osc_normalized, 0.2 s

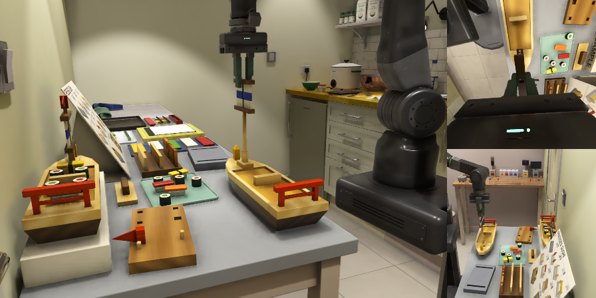R 275 346 275, 0 0 -100, 11 99 0, 16. Base. Camera -535 784 337, 88 -41 -25, -43 -90 -3

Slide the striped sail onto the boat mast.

[-0.001, 0.000, -0.139, 0.000, 0.000, 0.000, 1.00, 0.000, 0.000, 0.000]
